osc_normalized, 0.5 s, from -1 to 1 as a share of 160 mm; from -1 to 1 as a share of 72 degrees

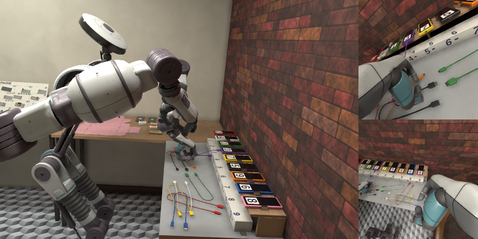R 452 -488 417, -34 50 -80, 90 -7 -42, 9, tips 24 37 133, 26 79 135, 8 54 93. L 551 74 42, 0 1 -100, -95 -30 0, 4, tips 24 -41 133, 26 -76 135, 8 -54 93. Base. Camera 435 -1366 707, 4 96 -28, 100 -2 6

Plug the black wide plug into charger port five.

[0.000, 0.000, 0.000, 0.000, 0.000, 0.000, 0.84, 0.000, 0.000, 0.000, 0.000, 0.000, 0.000, 0.000, 0.000, 0.000, -0.002, -0.008, -0.091, 0.002, 0.000, -0.002, 0.94, 0.000, 0.000, 0.000, 0.000, 0.000, 0.000, 0.000, 0.000, 0.000, 0.000, 0.000, 0.000]
